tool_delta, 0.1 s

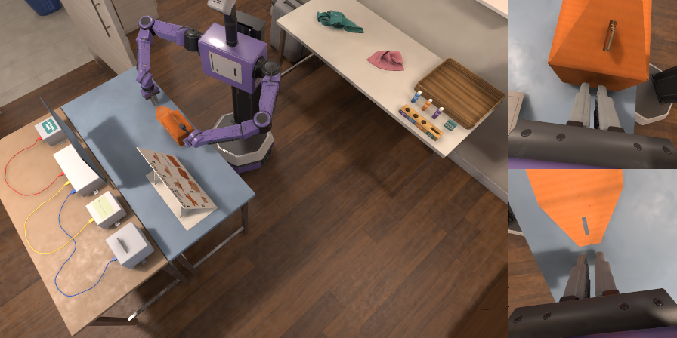R -582 1546 1213, 1 100 -1, -77 1 -64, 13. L -344 1519 930, -38 80 46, 77 0 64, 12. Base. Camera 1574, 1 90 44, 100 -1 0

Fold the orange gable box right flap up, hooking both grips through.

R496499517499498500500 L499500502500500500500 B500500500
